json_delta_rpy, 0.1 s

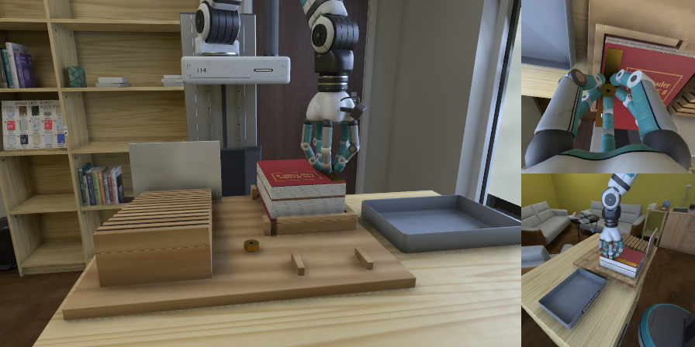R 541 230 135, -1 0 -100, -68 -73 0, 24, tips 0 -21 147, 19 -7 147, 11 15 147, -12 16 147, -18 -6 148. Base. Camera 1215 17 303, -96 10 -26, 10 99 -1

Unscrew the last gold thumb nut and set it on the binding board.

{"arm": {"position": {"x": 0.2, "y": -0.3, "z": -0.8}, "rotation": {"roll": 0.0, "pitch": 0.1, "yaw": 6.8}, "grip": 0.05, "thumb": {"thumb_x": 0.0, "thumb_y": 4.8, "thumb_z": -2.9}, "index": {"index_x": -6.6, "index_y": 1.8, "index_z": -4.1}, "middle": {"middle_x": -4.1, "middle_y": -6.1, "middle_z": -3.9}, "ring": {"ring_x": 3.6, "ring_y": -4.9, "ring_z": -4.1}, "little": {"little_x": 6.2, "little_y": 2.3, "little_z": -4.1}}}
